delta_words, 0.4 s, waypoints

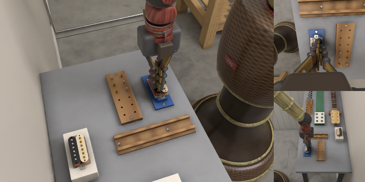R 52 583 466, 2 100 -7, -95 0 -31, 0. Camera 644, 0 80 60, 100 0 0

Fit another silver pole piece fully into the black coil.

R left 18 up 19 tipaway 1 cw 3 open 15
